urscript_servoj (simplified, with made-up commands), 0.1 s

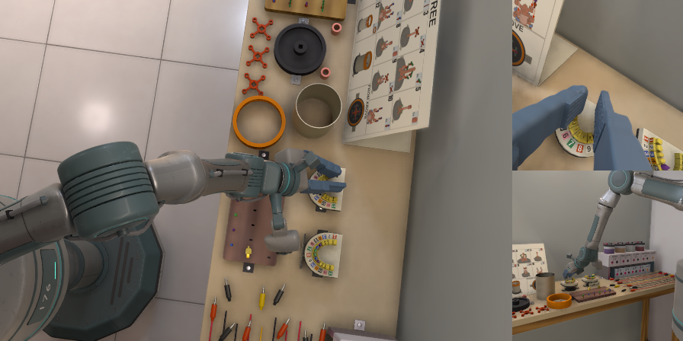R joints -28 64 94 31 -34 156, 728 289 87, 80 10 -59, 23 -96 14, 15. Torso joints 380. Base. Camera 559 135 1301, 0 13 -99, 99 13 1
servoj([-0.4868, 1.1177, 1.6351, 0.5396, -0.5862, 2.7218])
rq_move(211)
set_torso([0.380])
set_base([0.000, 0.000, 0.0000])

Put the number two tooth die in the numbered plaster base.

servoj([-0.5306, 1.1172, 1.6136, 0.8414, -0.6199, 2.5768])
set_base([0.000, 0.000, -0.0003])
